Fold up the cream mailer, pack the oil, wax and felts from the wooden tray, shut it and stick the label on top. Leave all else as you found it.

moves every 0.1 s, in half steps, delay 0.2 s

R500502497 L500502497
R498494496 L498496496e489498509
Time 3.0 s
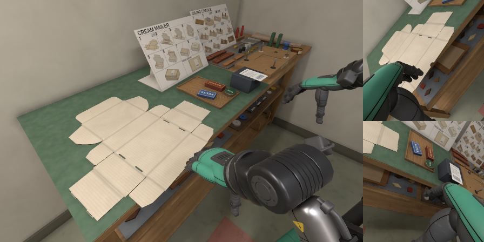C541 R597585368499600500455499589096t515488623i521606624m504606625r487607622l472604602e680534388 L520588304501600499545499411096t515512623i521394624m504394625r487393622l472396602e565586220

R498478496e520482499 L498480496501500501500e487502520
R500460494503500500500e522460494 L500462494e484494526
R500448494e525452491 L500450494e481482529
R500446494e525450491 L500448494e480470528
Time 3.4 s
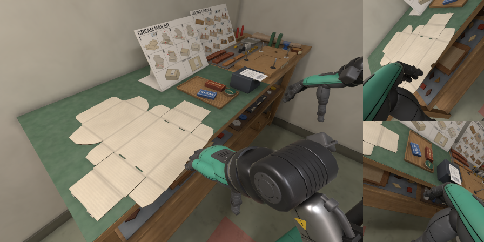C541 R597581368499600500455499589096t515488623i521606624m504606625r487607622l472604602e680532388 L520585304500600500545500411096t515512623i521394624m504394625r487393622l472396602e564587221

R497450497e525452494 L500450497e482464522
R499460499e525456494 L499460499e488462516
R497464500e524460495 L497464500e489464517
R497470500e524462498 L497470500e494468519
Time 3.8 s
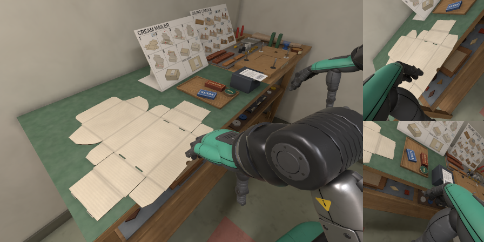C541 R597570367499600501455498589096t515488623i521606624m504606625r487607622l472604602e682521384 L521574303500600500545500411096t515512623i521394624m504394625r487393622l472396602e562584226

R499484499499500501500e521474501 L499482499499500499500e498478517
R499500499 L498498496e498492514
R499506499499500499500 L497506497
R497504497
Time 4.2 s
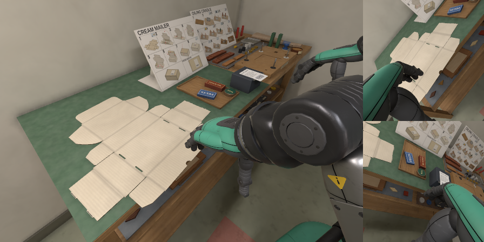C541 R597565368499600501455499589096t515488623i521606624m504606625r487607622l472604602e683513382 L521569304501600499545499411096t515512623i521394624m504394625r487393622l472396602e562579229

hold
hold
B502502502
B506509509
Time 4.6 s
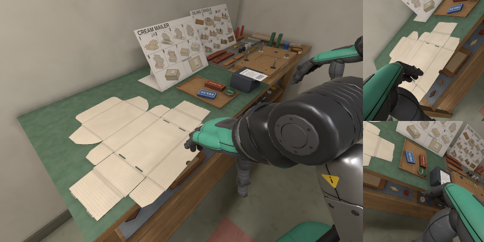C541 R597566368500600500455500589096t515488623i521606624m504606625r487607622l472604602e683513382 L520569304501600499545499411096t515512623i521394624m504394625r487393622l472396602e562579230

B513518519
L491506497 B520529529
B527538538
B532546545
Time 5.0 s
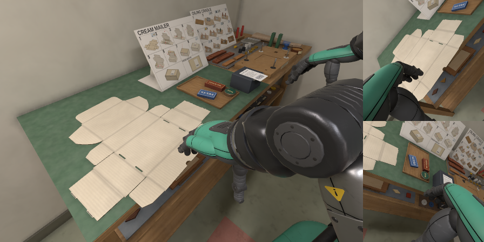C541 R590565366499600500452499588096t515488623i521606624m504606625r487607622l472604602e677513384 L515568299500600499549499413096t515512623i521394624m504394625r487393622l472396602e560579228

B535551551
B537556555
B538558558
B538558558
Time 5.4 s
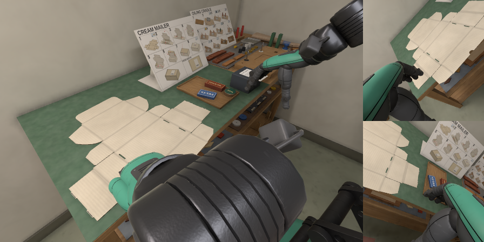C541 R555565359499600500441500581096t515488623i521606624m504606625r487607622l472604602e643513387 L490569283501600499560499420096t515512623i521394624m504394625r487393622l472396602e546579219

B537555556
B535551551
B531548547
B526539539
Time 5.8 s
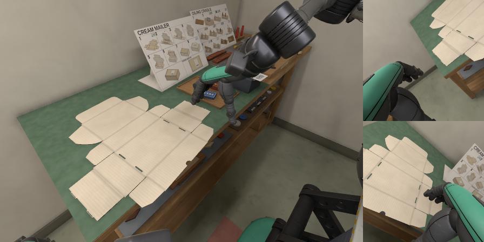C541 R515565341500600501428500570096t515488623i521606624m504606625r487607622l472604602e599513385 L464570256502600500572499430096t515512623i521394624m504394625r487393622l472396602e529579203

B521528530
B514518519
B507509509
hold
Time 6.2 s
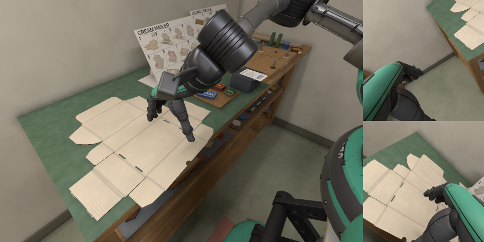C541 R492566329500600500422500562096t515488623i521606624m504606625r487607622l472604602e568514380 L449570238501600500579499438096t515512623i521394624m504394625r487393622l472396602e519578190

hold
hold
R499502501
hold
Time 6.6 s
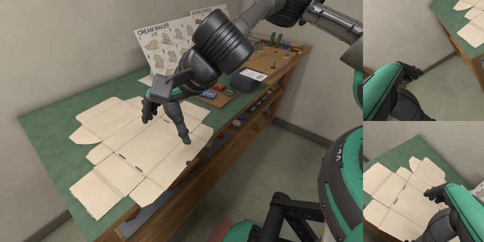C541 R491565327499600500421499561096t515488623i521606624m504606625r487607622l472604602e564514379 L450569236501600500579499439096t515512623i521394624m504394625r487393622l472396602e518578188

hold
hold
hold
hold
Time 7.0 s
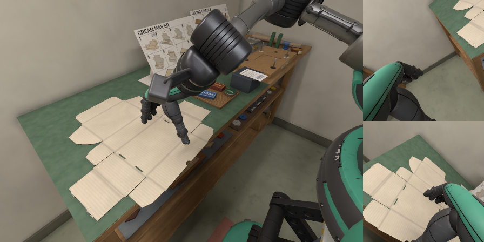C541 R491565327500600500421500561096t515488623i521606624m504606625r487607622l472604602e564514379 L449569236501600500579499439096t515512623i521394624m504394625r487393622l472396602e518578188

hold
hold
R501506496496500499500
R504514487486502498500
R505522477474506495500e500512508
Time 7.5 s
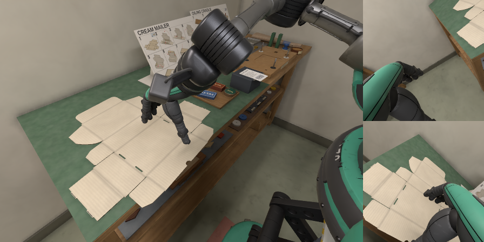C541 R491565327500600500421500561096t515488623i521606624m504606625r487607622l472604602e564514379 L449569236501600500579499439096t515512623i521394624m504394625r487393622l472396602e518578188

R506530464463508493500e503514508
R508534450450512489500e505522513
R511532439439518486500e506532517
R510526430426524483500e508538518
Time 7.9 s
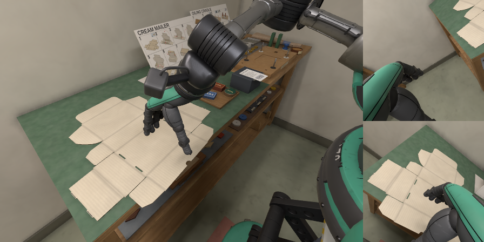C541 R492570321503598480424515563096t515488623i521606624m504606625r487607622l472604602e564516380 L449569236501600500579499439096t515512623i521394624m504394625r487393622l472396602e518578188

R509514423416532479500e512544522
R504500419406540475500e513548521
R495482424398550468500e518550522
R481462436391558461500e521556522
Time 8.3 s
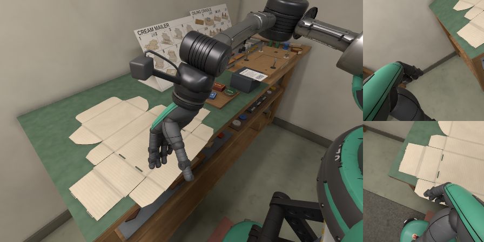C541 R494573304505573432440557556096t515488623i521606624m504606625r487607622l472604602e566524384 L449569236501600500579499439096t515512623i521394624m504394625r487393622l472396602e518578188

R465448459385566453500e523564522
R444438489381574446500e528568520
R426432526378580440500e532566519
R412438565373584436500e534564516
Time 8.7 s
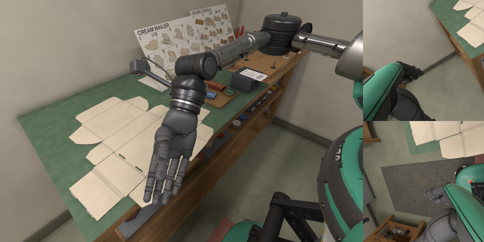C541 R488562291479506402478597511096t515488623i521606624m504606625r487607622l472604602e569535388 L449569236501600500579499439096t515512623i521394624m504394625r487393622l472396602e518579188

R403450604372584435500e536562512
R403462639372584435500e536556509
R412476664375584438500
R428492676378582443500
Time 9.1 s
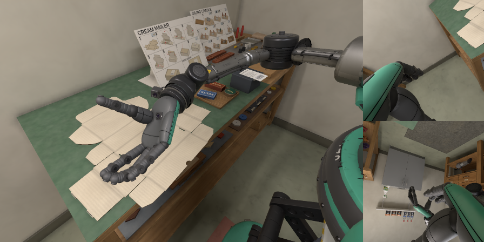C541 R467548308423458453501574432096t515488623i521606624m504606625r487607622l472604602e575548391 L449569236501600500579499439096t515512623i521394624m504394625r487393622l472396602e518578188

R449502674384576449500e526538502
R473516666389572451500e521532501
R493526647397566452500e518524501
R511534626405560455500e514520500
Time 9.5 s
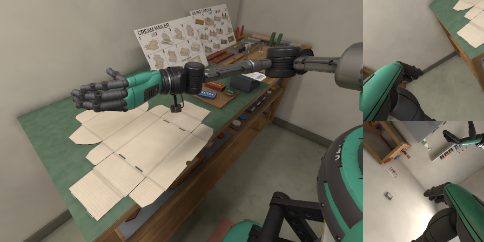C541 R454547347406487531468503405096t515488623i521606624m504606625r487607622l472604602e581557392 L449569236501600500579499439096t515512623i521394624m504394625r487393622l472396602e518578188

R527540602414552455500e514516500
R541548582421546453500e514514500
R550552563429540453500e513512501
R557556548438532455500e511512500
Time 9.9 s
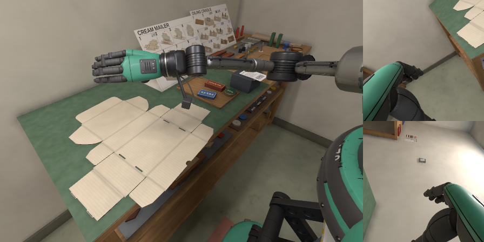C541 R458557372429545555430466438096t515488623i521606624m504606625r487607622l472604602e585561392 L449569236501600500579499439096t515512623i521394624m504394625r487393622l472396602e518578188

R560554532446526455500e513512501
R562548522455520458500e511508500
R560542515463516460500e510508501
R556534511469510466500e510506501
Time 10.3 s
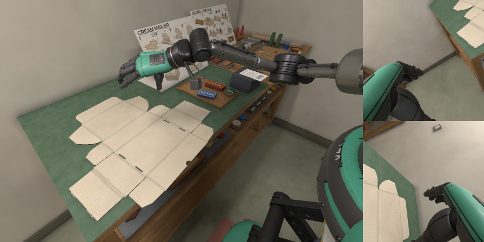C541 R471569380461583539409471470096t515488623i521606624m504606625r487607622l472604602e588564392 L449569236501600500579499439096t515512623i521394624m504394625r487393622l472396602e518578188

R547526506475506471500e507506501
R537518502481504479500e506502500
R525514499487502485500e503502500
R514506500494502492500
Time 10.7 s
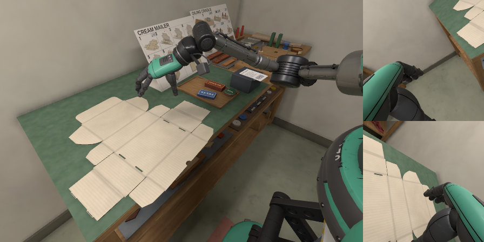C541 R483576381483596522403487481096t515488623i521606624m504606625r487607622l472604602e590566392 L449569236501600500579499439096t515512623i521394624m504394625r487393622l472396602e518578188

hold
hold
R500502500
hold
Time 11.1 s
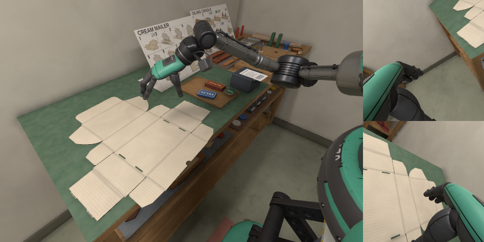C541 R486578381488598518402491482096t515488623i521606624m504606625r487607622l472604602e591566392 L449569236501600500579499439096t515512623i521394624m504394625r487393622l472396602e518578188

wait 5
Ri499500500m500491500r500498500
Ri497500500m500470494r500475500l501490505
Ri495500500m501448474r501445484l504460505
Ri495500500m502451454r502442458l507438483
Rm502472459r502465448l506450456
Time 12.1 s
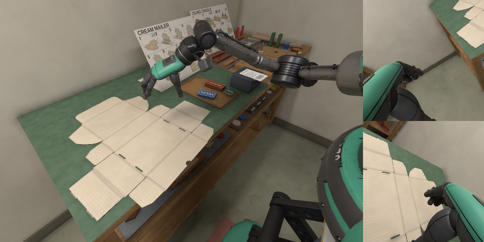C541 R486578381488598518402491482091t515488623i519606624m504583622r487589622l473597606e591566392 L449569236501600500579499439096t515512623i521394624m504394625r487393622l472396602e518578188

Rm501492477r501490464l503479457
Rl500499478
Rm500500498l500501495
Rl501500498
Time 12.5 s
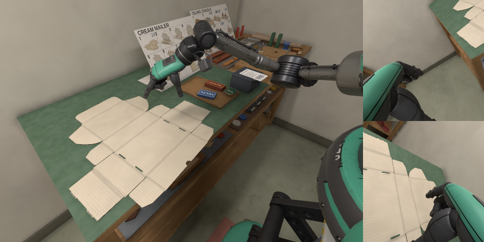C541 R486578381488598518402491482072t515488623i515605624m506544576r490540568l479538565e591566392 L449569236501600500579499439096t515512623i521394624m504394625r487393622l472396602e518578188

R498514523t500505502i500494502l501500496 L504508525500508500500t500497501i500501500m500501500r500502500l500501501
R492534564 L511518568500522503500t500492502i500504501m500502500
R488548595t500508501i500491501 L516524606499534504500t500499500m500501500r500503500l500502501
R488548598t500506500i500495500 L518528618499538504500t500501500i500501501m500502500
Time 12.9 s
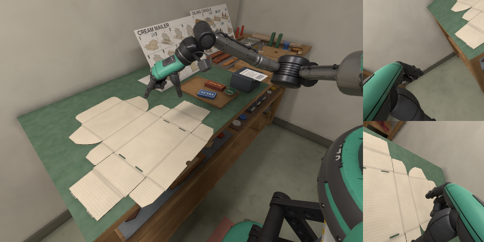C541 R485579383488598518402491482068t515490624i515602625m506544575r490540567l479539561e591566392 L450570240501600500577499436096t515510624i521396625m504394625r487394622l472396603e517578188

R490540581t500505500i500496500 L518528618499538504500t499500500i500502500m500501500r500503500l500502501
R493532560t500504500i500497500 L518528615502538504500t500499500i500501500m500504500
R494528544t500505500i500495500 L519526617502538504500t500497500i500503500m500505500r500503500
R494528538500500500500t500505500 L518526618502538504500t500493501i500503501m500501500l500502501
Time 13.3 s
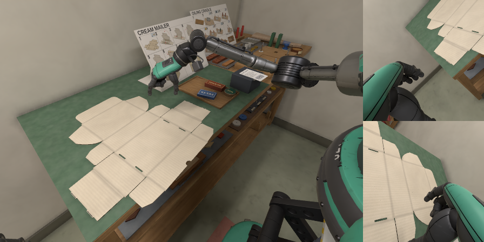C541 R483588402488598517402492482056t515498624i515595626m506544575r490540567l479539559e592567392 L453575263498600498558500418095t515508624i521399625m504396625r488398622l472399604e511575189

R494528533t500505498i500496496 L516526611502536504500t500497500i500502500m500502500r500502500l500498499e435424511
R494526527t500505496i500497497 L515524599502532504500t500495501i500503500m500502500r500502500l500501501e440428518
R495524520t500508500i500492500m500500498r500500498 L511522587502528504500t500501500i500499500m500501500r500501500l500498499e447472539
R494526519t500500499i500497495m500500499r500500499 L512522593502530504500t500499500i500499500m500501500r500503500l500502501e451534572
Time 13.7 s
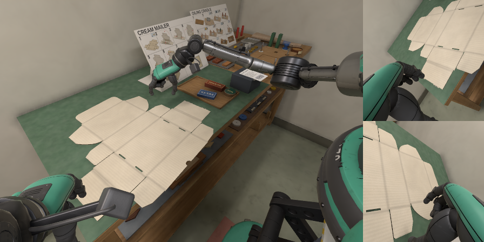C541 R482593409489598517402492482046t516505623i515588623m506544575r490540567l479539559e591567392 L457580286495600499535500406087t515503625i521402626m504400625r488400622l472399604e499563191

R494530519t500501494i500497492 L516526608502534504500t500491501i500504501m500503500r500505500l501506503
R494534519i500500492m500500501 L518528618502538504500t500498500i500503500m500504500r500503500l500501501
R495534514t499503491i500499494 L518526621502538504500t500498499i500503499m500505500r500504500l500502501
R495530509t499505499i500496499 L518526618500538506500t500501499m500504500l500504502
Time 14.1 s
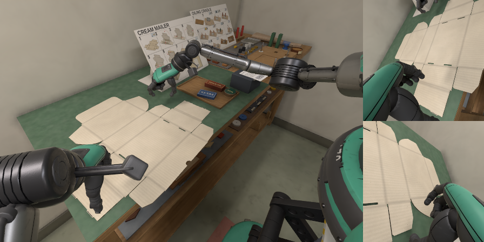C541 R481598413488598517402492482039t516509619i515582617m506544574r490540566l479539559e590568391 L460585306493600500513501401079t515498625i521404626m504403625r488405621l472402606e489565204

R495526506t500501498i500500498 L519526617500538506500t500498499i500503499m500505500r500504500
R496524504t500502498i500499500 L518526615500538506500t500495500i500503500m500502500l500504502
R496524504t500506498i500495499m500500498r500500499l500501499 L516528614502538504500t500499500m500501500l500501500
R496524504t500502495i500498496m500499500r500500501l500500501 L515532613500538506500t500497500i500503500m500501500r500502500l500503501
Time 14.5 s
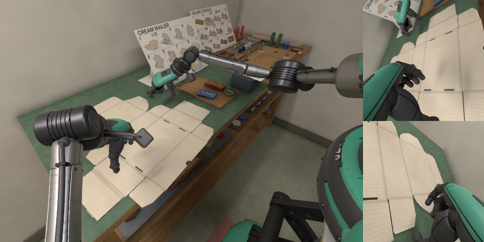C541 R480604415489598517402492482035t515512614i515581613m506544574r490540566l479539559e588569390 L464590330490600502485500401074t515497624i521408625m504409625r488409621l472406608e483573228

R497524506t500502500i500497499m500500499r501500500l501500500 L512540610500540506500t500491500i500506500m500503500
R497524506t500497499i500503499m500500501r500500501l500500501 L507556583500538506500t500499500i500501500m500501500
R496524507t500499500i500501500 L497574550502536504500i500500501m500502500
R497516503t500507498i501493497m500500499r500500498l500500499 L492580520500526503500i500499500
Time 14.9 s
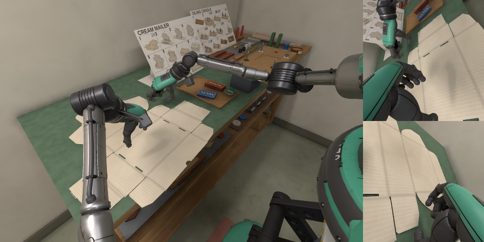C541 R479609416489598517402492482030t515515611i515577611m506543573r490540566l479539559e587570388 L467597353488599504458499409063t515490624i521413625m504411625r488411621l472409609e483573252

Rt501502496i501499497m500500501r500500499l501500500 L493574504501514501500t500502500
R499502499t500504499i500497499m500500499l500500499 L497550500
Rt501497498i500504499m500500501r500500501l500500501
hold
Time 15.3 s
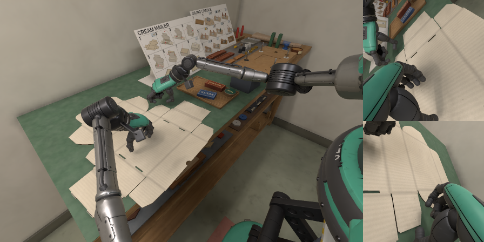C541 R479611417488598517402492482026t516518608i516575608m506543574r490540565l479539559e586571388 L466612357488599506445498417067t515494624i521412625m504412625r488411621l472410609e486575260

Rt500498498 L499502499500500500500
hold
hold
R500524506 L504512498
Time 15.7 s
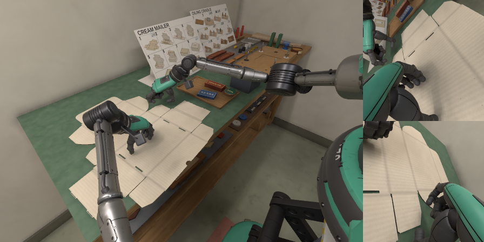C541 R478611417488598517402492482030t516516607i516578608m506544574r490540566l479539560e586571388 L466613357488599506445498417067t515494624i521412625m504412625r488411621l472410609e486576260

R500544508 L506524497
R499546507 L503532497
R497530503 L501542496
R497518500 L500542497i502498501
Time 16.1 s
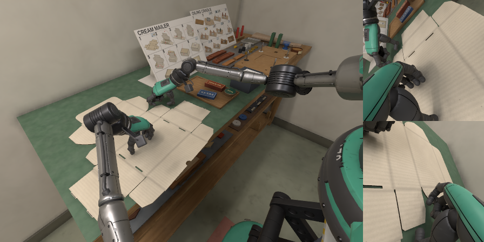C541 R479616418489598517402492482029t516516607i516578608m506544574r490540566l479539560e585572387 L466613357488599508445500417066t515494624i520413625m504412625r488411621l472410609e487577259

R499514501500500500500
hold
Rt502499501 Li503496501
Lt502499500i504496501
Rt502498501 L498544496
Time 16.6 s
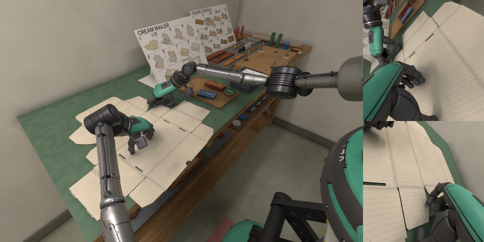C541 R479618418488598517402491482029t515517606i516578608m506544574r490540566l479539560e585573386 L467613358488599510445501417067t514495624i519414625m504412625r488411621l472410609e487577259

Li504495501
Li505495501
R497514503 L500544497t502499501i505495501
Rt503498500
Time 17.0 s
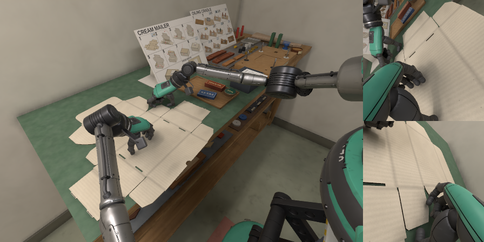C541 R479618418488598517402491482029t515516607i516578608m506544574r490540566l479539560e585572386 L466613357488599510445502417067t514495624i520414625m504412625r488411621l472410609e487577259

Li505494501
Li505494500
R496510499 Li505493500
R494508495
R490508490 Li505493500
R488508492 Li505492500
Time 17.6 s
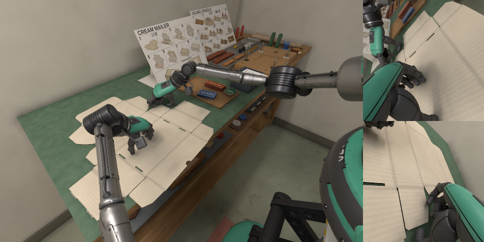C541 R478617418488598517402491482030t516516607i516578608m506544574r490540566l479539560e584572386 L466613358488599510445502416066t515494625i521414626m504412625r488411621l472410609e487577259

R490510493t502500500
R491510495
Rt503502499 Lt501499500i505491499
hold
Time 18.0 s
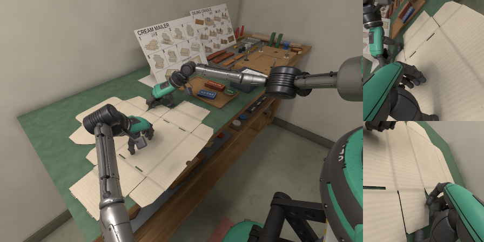C541 R478617416488598518402491482032t515514608i516578608m506544574r490540566l479539560e584573386 L466613358488599510445502416067t515495625i521414626m504412625r488411621l472410609e487577259

Rt503503499 Li506490499
R493510496499502501500
hold
Rt504503499 Lt500499500i505490500
R490508496497500500500
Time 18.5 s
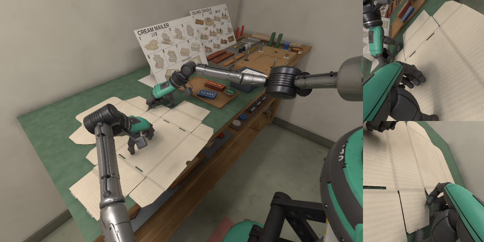C541 R478617416488598518402491482031t515515607i516578608m506544574r490540566l479539560e584573386 L466613358488599509445501416067t515494624i521413625m504412625r488411621l472410609e487577259

R491504497493500504500t504503499 Li505489500
R491500497485500510500
R493496499476500516500t504504498
R493492502471502522500
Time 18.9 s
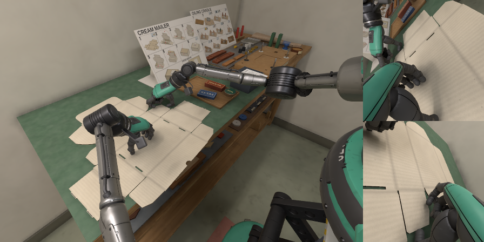C541 R478617417487598516402490482031t515515608i516578608m506544574r490540566l479539560e585573386 L466613358488599510446501416067t515494624i521413625m504412625r488411621l472410609e487577259

R493486502467502527500 Lt500501500
R492484500465502525500t504504497 Li505488500
R490482496472500521500
R490482496482500513500
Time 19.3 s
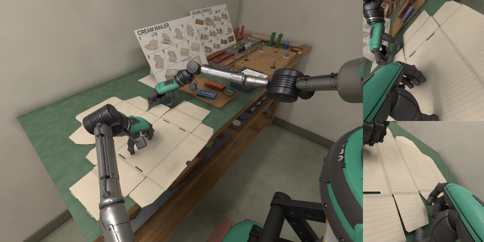C541 R478615417473596499405473486030t516516607i516578608m506544574r490540566l479539560e587575385 L466613358488599510445502416067t515494624i521413625m504412625r488411621l472410609e487577259

R485474489490500507500t502501499
R481470485t502500499 Lt499501500
R478470479t502499500 Li506487498
R475474477499500499500t501498500e496488507
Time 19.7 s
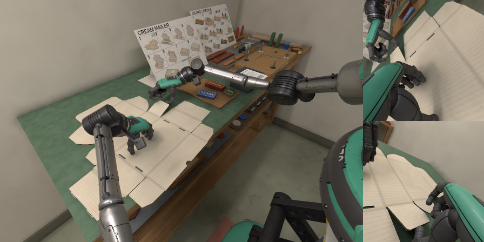C541 R477609416463592486408462490027t517519606i516578608m506544574r490540566l479539560e587576384 L466613357488599510445502416066t515494624i521413626m504412625r488411621l472410609e487577259

R471478470 Lt499502500
R468484467500498500500t500498500 Lt500502500
R468498461507490496500t499498500 Li504491499
R466508460515482490500t499498500
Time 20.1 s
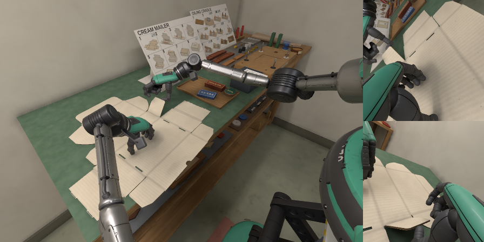C541 R473602410463592485408462490028t518518606i516578608m506544574r490540566l479539560e586575385 L466613357488599510445502416067t515493624i522410625m504412625r488411621l472410609e487577259

R465512456519476485500t499498500 Lt500503500i504492499
R466512457521474484500t499498500
R469516457521474484500
R470522459519474485500 Lt500502501i503492500
